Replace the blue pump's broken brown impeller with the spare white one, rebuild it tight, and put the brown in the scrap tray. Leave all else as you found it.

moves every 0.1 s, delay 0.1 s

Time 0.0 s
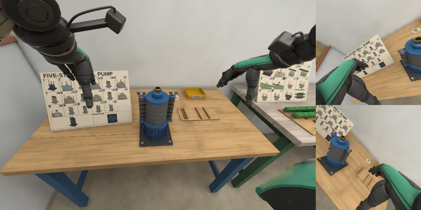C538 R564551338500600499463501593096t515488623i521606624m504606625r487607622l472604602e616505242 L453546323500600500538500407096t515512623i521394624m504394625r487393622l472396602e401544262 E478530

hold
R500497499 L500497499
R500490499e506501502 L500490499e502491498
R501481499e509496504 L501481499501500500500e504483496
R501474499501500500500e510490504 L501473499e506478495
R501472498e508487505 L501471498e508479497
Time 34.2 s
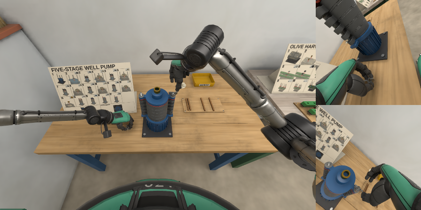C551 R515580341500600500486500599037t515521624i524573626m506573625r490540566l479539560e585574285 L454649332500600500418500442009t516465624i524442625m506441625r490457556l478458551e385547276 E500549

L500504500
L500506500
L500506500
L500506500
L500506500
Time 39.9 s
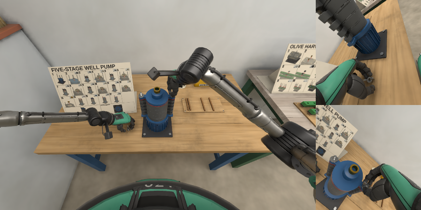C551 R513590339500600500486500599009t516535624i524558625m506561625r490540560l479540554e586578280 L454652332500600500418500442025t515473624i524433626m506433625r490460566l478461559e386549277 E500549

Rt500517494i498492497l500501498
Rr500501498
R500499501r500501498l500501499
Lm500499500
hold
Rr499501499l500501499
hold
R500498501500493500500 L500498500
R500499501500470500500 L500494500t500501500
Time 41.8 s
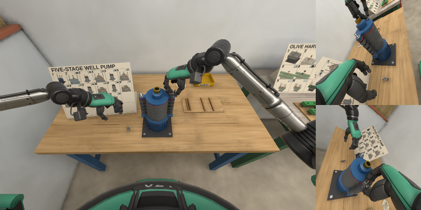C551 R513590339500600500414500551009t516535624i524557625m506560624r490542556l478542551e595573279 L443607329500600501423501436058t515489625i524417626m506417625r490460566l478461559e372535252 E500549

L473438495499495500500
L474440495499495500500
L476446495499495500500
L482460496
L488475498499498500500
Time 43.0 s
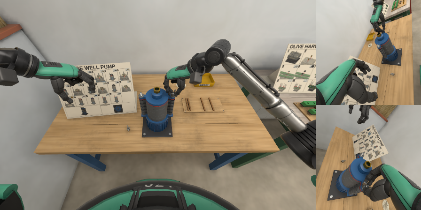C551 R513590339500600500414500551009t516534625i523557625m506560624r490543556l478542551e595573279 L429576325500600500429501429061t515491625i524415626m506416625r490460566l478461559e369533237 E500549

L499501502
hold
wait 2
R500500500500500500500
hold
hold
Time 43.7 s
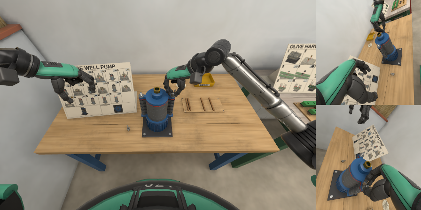C551 R513590339500600500414500551009t515535624i523557625m506560624r490543556l478542551e595573279 L429576326500600500429501429061t515491625i524415626m506416625r490460566l478461559e369533238 E500549

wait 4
L500500500
Rt499515495i499494498m500495498
Rt500506498i500498499m500498499
Rt500499500i500501500m500501500
R500500500t500499500i500501500m500501500
Rt500499500i500502500m500502500
Rt500498500i500502500m500502500
Rt500495500i500505500m500505500
Rt500489499i500511500m500510500r500500503l500499501
Ri500511500m500510500r500499504l501498505
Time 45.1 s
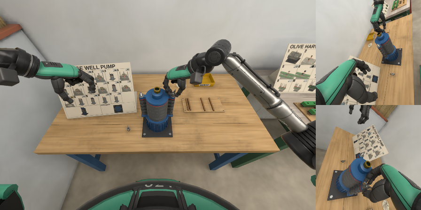C551 R513590339500600500414500551019t515530625i524562625m506565625r490543556l478542551e595573278 L429576326500600500429501429061t515491625i524415626m506416625r490460566l478461559e369533237 E500549

Rm500505500r500498507l500498504
Rt500498500r500499504l501498506
Rr500500503
Rr500500502l501500504
Rr500500502
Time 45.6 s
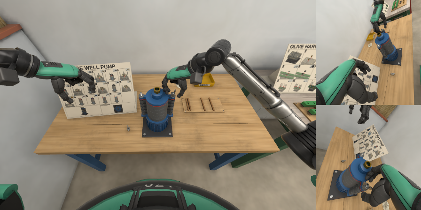C551 R513590339500600500414500551036t515522624i524572625m506572625r490541564l479539559e595573278 L429576326500600500429501429061t515491625i524415626m506416625r490460566l478461559e369533237 E500549

Rl500500501
Rr500499501
Rr500499501
R500500500500502500500
R499499506500520500500
R498499513500543499500r500500501
R502499518501559500500
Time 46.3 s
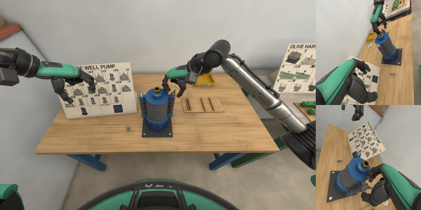C551 R513590340500600499424500566036t515522624i524572625m506572625r490540565l478539559e595573278 L429576326500600500429501429061t515491625i524415626m506416625r490460566l478461559e369533237 E500549

R508498519501564500500
R510498516501565500500
R507498513501563499500t500501500
R498499508501546499500
R490499503501524499500t504502500
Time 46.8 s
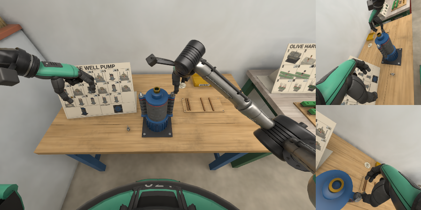C551 R516590349500600500527501596037t508521624i524572625m506572625r490540566l478539559e578577286 L429576326500600500429500429061t515491625i524415626m506416625r490460566l478461559e369533237 E500549

R487500498501509499500t508502501m500500501
R486499495t513500501
R486499491t517497502
R488500487t518492503
R494501485t514488503
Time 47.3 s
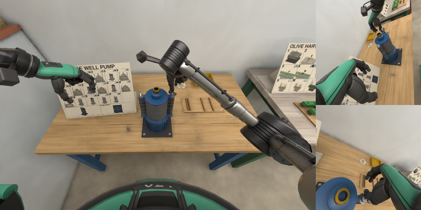C551 R512589347500600501534499594026t514531622i524572625m506572626r490540566l478539559e573577288 L429576326500600500429500429061t515491625i524415626m506416625r490460566l478461559e369533237 E500549

R502502485499500500500t507487502
R509500489t501489501
R514499494t498494500
R514499501t496497500
R513500506t494501500
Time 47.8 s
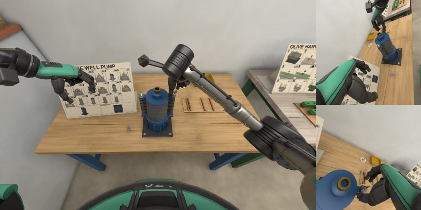C551 R516589342500600500534500594042t523516625i524572625m506572626r490540566l478539559e577579285 L429576326500600500429501429061t515491625i524415626m506416625r490460566l478461559e369533237 E500549

R508500510t493505499
R504500512t494506499
R499499513t495509499
R495499513t499510499
R490500510t503509499
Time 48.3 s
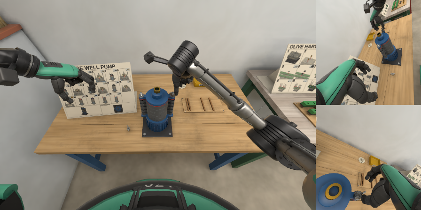C551 R518589347500600500534500594040t510518624i524572625m506572626r490540566l478539559e577578286 L429576326500600500429501429061t515491625i524415626m506416625r490460566l478461559e369533238 E500549

R486500506t506508500
R485500500t509506500
R485500496t512503501
R487500491t513498501
R490500488t511494502
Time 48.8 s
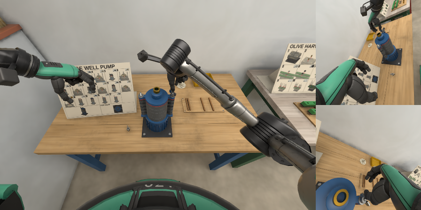C551 R513589347500600500534500594026t513531623i524572625m506572626r490540566l478539559e573578288 L429576326500600500429500429061t515491625i524415626m506416625r490460566l478461559e369533237 E500549

R494501489t508491502
Rt504489502
Rt501490501
Rt498491501
Rt496494500
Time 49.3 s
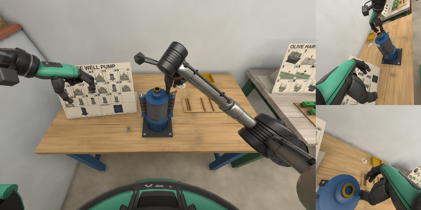C551 R511589345500600500534500594037t522520625i524572625m506572626r490540566l478539559e572579287 L429576326500600500429501429061t515491625i524415626m506416625r490460566l478461559e369533237 E500549

Rt495496500
Rt494498500
Rt493499500
Rt493500500
Rt493501500
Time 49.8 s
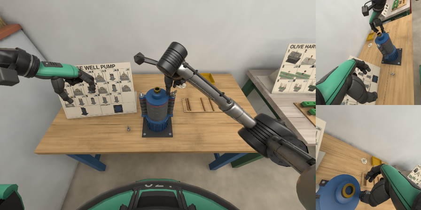C551 R511589345500600500534500594040t518517625i524572625m506572626r490540566l478539559e572579287 L429576326500600500429501429061t515491625i524415626m506416625r490460566l478461559e369533237 E500549

Rt493503500
hold
R503500498t494505499
R506500494
R510499491t495505499
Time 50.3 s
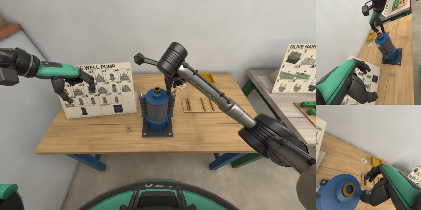C551 R512590344500600500534500594039t515519625i524572625m506572626r490540566l478539559e572579287 L429576326501600500429501429061t515491625i524415626m506416625r490460566l478461559e370533237 E500549

R513499492t496504499e513499495
R514499497
R514499502
R512499508
R509500512
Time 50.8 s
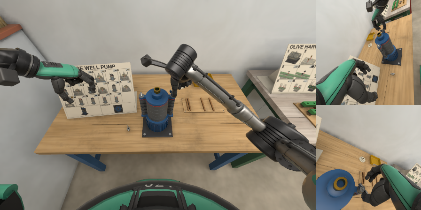C551 R518589343500600500534500594037t513520624i524572625m506572626r490540566l478539559e578579285 L429576326501600500429501429061t515491625i524415626m506416625r490460566l478461559e369533238 E500549

R504500514t499503499
R498500514
R492499511t502505499
R489499507t504506500
R487499503t507505500
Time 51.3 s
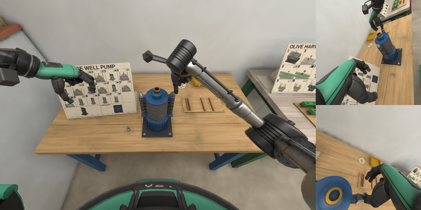C551 R517589348500600500534500594036t507521623i524572625m506572626r490540566l478539559e576578287 L429576326500600500429501429061t515491625i524415626m506416625r490460566l478461559e369533237 E500549

R486500498t510503501
R486500494t513500501
R487500490t515496502
R491500486t513491503
R497501484t510488503
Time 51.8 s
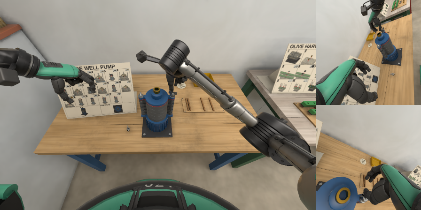C551 R512589346500600500534500594025t516532622i524572625m506572626r490540566l478539559e573578287 L429576326500600500429500429061t515491625i524415626m506416625r490460566l478461559e369533237 E500549

R505501486t505486502
R511500490t500488501
R514500496t496492501
R514500502
R512500505t493498500
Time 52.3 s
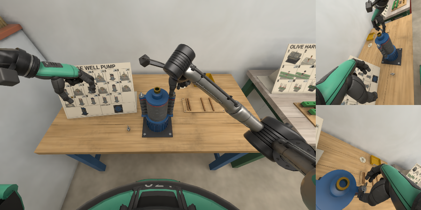C551 R516589342500600500534500594041t524516625i524572625m506572626r490540566l478539559e576579285 L429576326500600500429501429061t515491625i524415626m506416625r490460566l478461559e369533237 E500549

R507500504t491502499
R501500501t491505499
R494500496t491506499
R489499492t493507499
R486499490t496506499e496496506
